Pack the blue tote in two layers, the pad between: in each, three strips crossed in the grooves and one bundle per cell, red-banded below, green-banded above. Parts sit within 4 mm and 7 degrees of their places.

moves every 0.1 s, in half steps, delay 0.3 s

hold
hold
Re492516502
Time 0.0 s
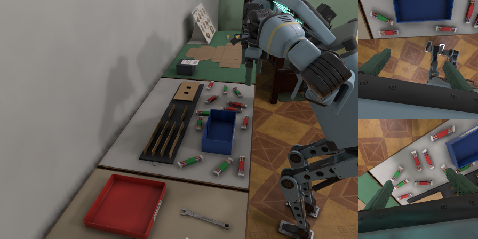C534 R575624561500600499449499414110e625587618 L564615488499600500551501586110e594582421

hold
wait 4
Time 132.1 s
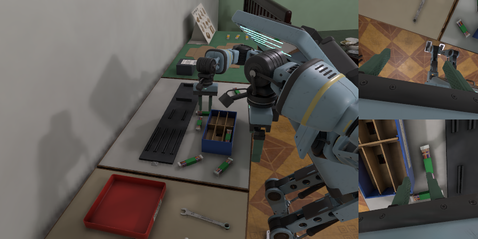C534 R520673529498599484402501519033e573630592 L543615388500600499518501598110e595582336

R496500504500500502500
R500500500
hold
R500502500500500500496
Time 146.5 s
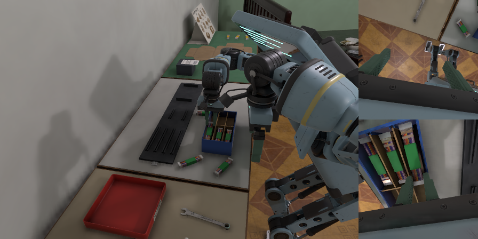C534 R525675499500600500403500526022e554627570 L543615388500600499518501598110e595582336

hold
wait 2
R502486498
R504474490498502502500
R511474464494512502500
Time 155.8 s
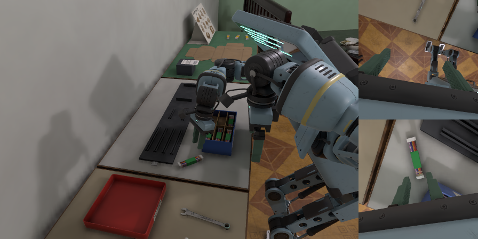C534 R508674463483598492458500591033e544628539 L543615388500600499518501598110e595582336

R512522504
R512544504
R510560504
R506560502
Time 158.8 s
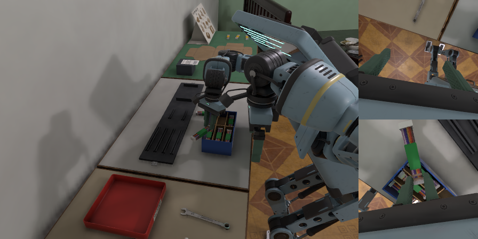C534 R523668487491599492430500572022e550626562 L543615388500600500518501598110e595582336

R545496589508466494500e553494569
R543494587508466496500
R543494583508466496500
R539496575506470496500
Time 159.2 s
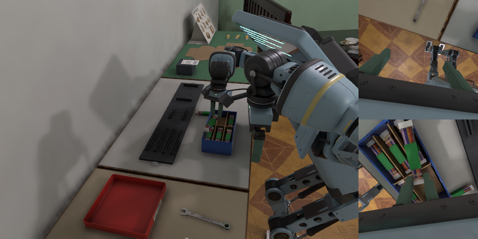C534 R533667506496600494414500551022e560627578 L543615388500600500518501598110e595582336

R529496558504478496500
R517498536504486498500
R506500516
R502500504502498500500
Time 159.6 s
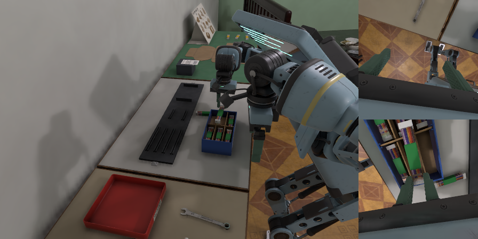C534 R541666524499600499405500530022e572626591 L543615388500600499518501598110e595582336

hold
hold
R500514500
R500528500498498500500
R502544500
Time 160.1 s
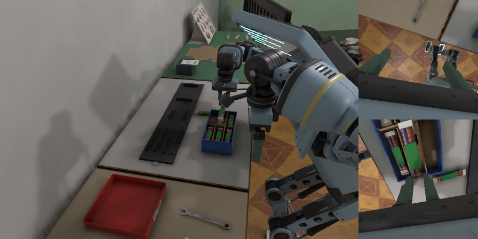C534 R543666527500600501403500526022e576627594 L543615388500600499518501598110e595582336

R502550500
R500540500
R500524500500500500503
R500512500
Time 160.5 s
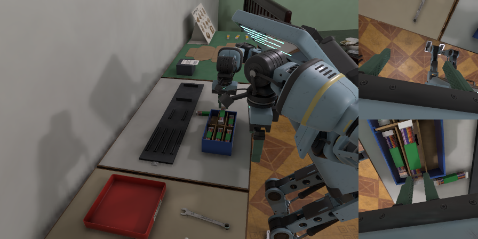C534 R543671527500600500403500525022e576630595 L543615388500600499518501598110e595582336

hold
hold
hold
R500484500e500484502
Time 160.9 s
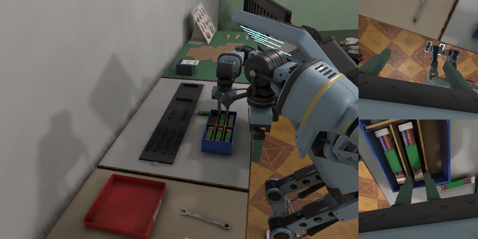C534 R543677527500600500403500525025e577633595 L543615388500600499518501598110e595582336

R498470502500504500500
R496470508498516502500
R494478512496528502508
R492490516494536502500
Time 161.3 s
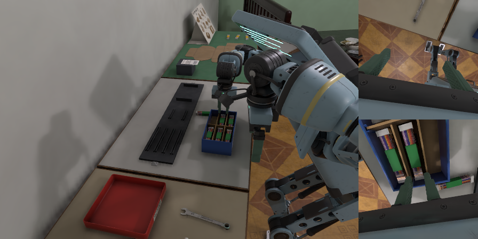C534 R543676527500600500403500525025e577632595 L543615388500600499518501598110e595582336

R490500518494538502500
R490504518496538502500
R490504518496538504500
R490502518496540504500
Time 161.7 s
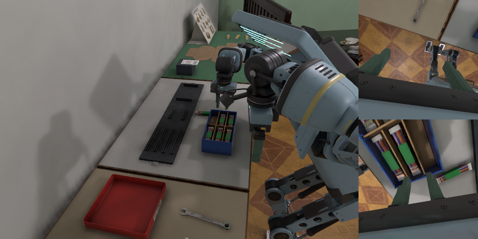C534 R541671530498600497411500545033e579629597 L543615388500600499518501598110e595582336

R490502520496538504500
R490502520496538504500
R490504520496538506500
R490504518496538506500e520494510
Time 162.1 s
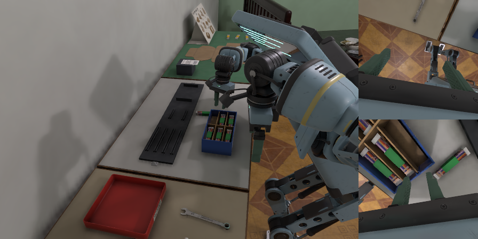C534 R539672534494600494428500569033e583630600 L543615388500600499518501598110e595582336

R490502520496538506500
R490502520498538506500
R490504520498538506500
R490502520498538506500
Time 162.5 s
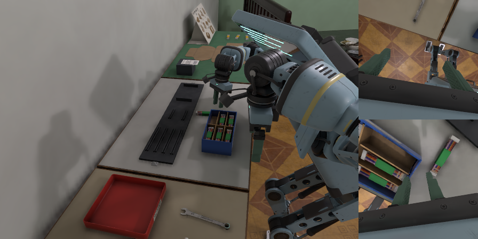C534 R537673538489599494450500587033e588631602 L543615388500600499518501598110e595582336

R490502520498538506500
R490502522500538506500
R490502522500538506500
R490502520500536506500
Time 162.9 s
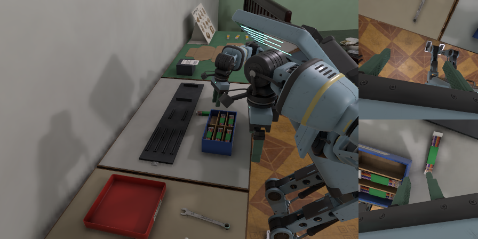C534 R535673542483598496477500597033e591631604 L543615388500600499518501598110e595582336

R490502518500534506500
R494502514500526504500
R496502510500516502500
hold
